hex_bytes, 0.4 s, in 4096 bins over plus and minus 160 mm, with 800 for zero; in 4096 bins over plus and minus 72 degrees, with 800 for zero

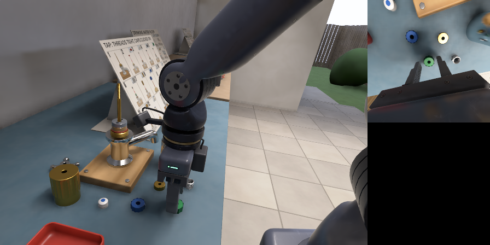R 16 304 324, 0 100 0, 20 0 98, 42. Camera 1194, 4 42 91, 99 -11 0

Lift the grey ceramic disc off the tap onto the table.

85383C35B7F975477B8FF
